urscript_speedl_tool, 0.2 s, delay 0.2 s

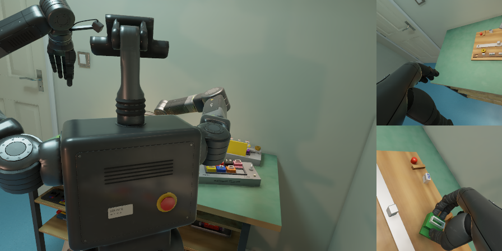R -130 539 1244, 0 100 0, -26 0 97, 24, tips 15 27 124, 24 66 125, 6 66 125, -10 40 62, -21 39 56. L -373 171 823, 0 100 0, 40 0 -92, 96, tips 15 12 123, 21 -106 124, 4 -106 125, -13 -107 122, -28 -104 102. Base. Camera 598, 3 34 94, 100 -9 0

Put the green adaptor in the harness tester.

speedl(in_tool([-0.088, -0.192, -0.053, 0.00, 0.02, -1.26]), a=5) # right
rq_move(232) # right
set_thumb([-0.006, -0.058, 0.031]) # right
set_index([0.005, 0.031, 0.015]) # right
set_middle([0.005, 0.027, 0.015]) # right
set_ring([0.000, 0.005, -0.007]) # right
set_little([-0.003, -0.001, -0.008]) # right
speedl(in_tool([0.002, 0.000, 0.000, 0.00, 0.00, 0.00]), a=5) # left
rq_move(0) # left
set_thumb([0.000, 0.000, 0.000]) # left
set_index([0.000, 0.000, 0.000]) # left
set_middle([0.000, 0.000, 0.000]) # left
set_ring([0.000, 0.000, 0.000]) # left
set_little([0.000, 0.000, 0.000]) # left
set_base([0.000, 0.000, 0.00])
